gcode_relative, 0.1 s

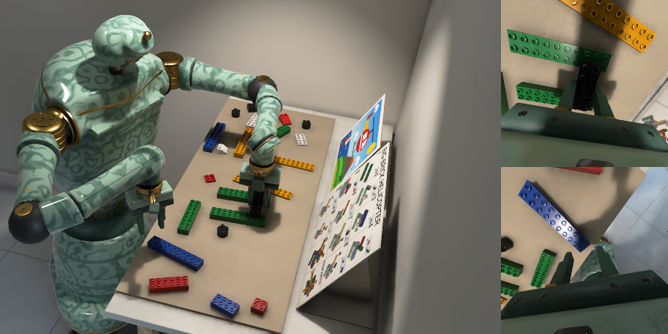R 440 -194 82, 1 0 -100, -43 -90 0, 43. L 584 97 48, 0 1 -100, 91 41 1, 30. Base. Camera 1185 -954 1084, -41 68 -60, 82 56 7

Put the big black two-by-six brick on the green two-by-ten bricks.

T2 G91 G1 X0.0 Y0.0 Z0.0 A0.1 B0.2 C0.0 S0.0
